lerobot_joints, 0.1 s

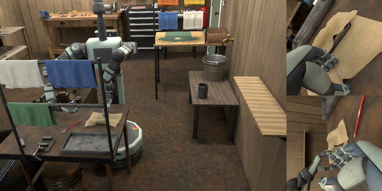R joints 54 56 56 75 -59 -54 38, 395 -198 813, -21 87 45, 65 47 -60, 39, tips 13 14 104, 18 65 105, 3 66 105, -11 66 102. L joints 103 -9 35 115 44 46 17, 405 23 733, 3 0 -100, -98 20 -3, 47, tips 12 -10 104, 18 -69 105, 3 -69 105, -10 -69 102. Torso joints 692. Base. Camera 1969 364 1724, -88 -3 -47, -1 100 -4
{"right_j1.pos": 53.6, "right_j2.pos": 56.1, "right_j3.pos": 55.6, "right_j4.pos": 75.0, "right_j5.pos": -59.2, "right_j6.pos": -54.4, "right_j7.pos": 38.4, "right_grip.pos": 49, "right_thumb_x.pos": 12.6, "right_thumb_y.pos": 13.7, "right_thumb_z.pos": 104.1, "right_index_x.pos": 18.0, "right_index_y.pos": 65.5, "right_index_z.pos": 105.4, "right_middle_x.pos": 3.3, "right_middle_y.pos": 65.8, "right_middle_z.pos": 105.5, "right_ring_x.pos": -10.9, "right_ring_y.pos": 66.0, "right_ring_z.pos": 102.3, "left_j1.pos": 103.0, "left_j2.pos": -9.1, "left_j3.pos": 35.3, "left_j4.pos": 115.5, "left_j5.pos": 43.7, "left_j6.pos": 46.2, "left_j7.pos": 17.2, "left_grip.pos": 58, "left_thumb_x.pos": 11.8, "left_thumb_y.pos": -9.5, "left_thumb_z.pos": 104.4, "left_index_x.pos": 17.8, "left_index_y.pos": -68.8, "left_index_z.pos": 105.3, "left_middle_x.pos": 3.2, "left_middle_y.pos": -68.9, "left_middle_z.pos": 105.5, "left_ring_x.pos": -10.3, "left_ring_y.pos": -69.0, "left_ring_z.pos": 102.3, "t1.pos": 691.7, "forward.pos": 0.0, "left.pos": 0.0, "turn_left.pos": 0.0}

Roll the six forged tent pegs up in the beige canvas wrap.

{"right_j1.pos": 53.6, "right_j2.pos": 56.0, "right_j3.pos": 55.6, "right_j4.pos": 74.9, "right_j5.pos": -59.2, "right_j6.pos": -54.4, "right_j7.pos": 38.4, "right_grip.pos": 49, "right_thumb_x.pos": 12.5, "right_thumb_y.pos": 13.8, "right_thumb_z.pos": 104.1, "right_index_x.pos": 18.0, "right_index_y.pos": 64.8, "right_index_z.pos": 105.4, "right_middle_x.pos": 3.3, "right_middle_y.pos": 65.9, "right_middle_z.pos": 105.4, "right_ring_x.pos": -10.8, "right_ring_y.pos": 66.2, "right_ring_z.pos": 102.3, "left_j1.pos": 102.6, "left_j2.pos": -9.4, "left_j3.pos": 35.2, "left_j4.pos": 115.1, "left_j5.pos": 44.3, "left_j6.pos": 46.4, "left_j7.pos": 17.8, "left_grip.pos": 57, "left_thumb_x.pos": 13.0, "left_thumb_y.pos": -10.4, "left_thumb_z.pos": 104.5, "left_index_x.pos": 17.8, "left_index_y.pos": -69.3, "left_index_z.pos": 105.3, "left_middle_x.pos": 3.2, "left_middle_y.pos": -68.7, "left_middle_z.pos": 105.4, "left_ring_x.pos": -10.4, "left_ring_y.pos": -67.4, "left_ring_z.pos": 102.3, "t1.pos": 691.5, "forward.pos": 0.0, "left.pos": 0.0, "turn_left.pos": 0.0}
